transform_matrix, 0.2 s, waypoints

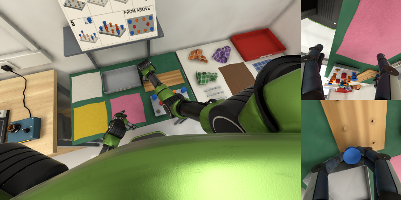R 618 -114 847, -9 1 -100, -99 13 9, 22, tips 0 -19 143, 12 21 146, -12 20 146. L 301 83 882, 12 -32 -94, 94 35 0, 126, tips 0 75 145, 12 -74 147, -12 -74 147. Base. Head -15 69. Camera 87 -14 1730, 35 -9 -93, -26 -97 0
right matrix: -0.132 -0.988 -0.086 0.618 -0.991 0.132 0.008 -0.114 0.004 0.086 -0.996 0.847; gripper: 0.022; thumb: 0.000 -0.019 0.143; index: 0.012 0.021 0.146; middle: -0.012 0.020 0.146
left matrix: -0.325 0.938 0.121 0.301 0.880 0.347 -0.324 0.083 -0.346 0.002 -0.938 0.882; gripper: 0.126; thumb: 0.000 0.075 0.145; index: 0.012 -0.074 0.147; middle: -0.012 -0.074 0.147
base: 0.000 0.000 0.000
head: -0.260 1.199

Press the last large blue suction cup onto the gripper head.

right matrix: -0.132 -0.988 -0.086 0.618 -0.991 0.132 0.007 -0.114 0.004 0.087 -0.996 0.865; gripper: 0.007; thumb: 0.000 0.006 0.131; index: 0.012 -0.002 0.137; middle: -0.012 -0.003 0.137
left matrix: -0.325 0.938 0.122 0.301 0.881 0.347 -0.323 0.083 -0.345 0.002 -0.938 0.882
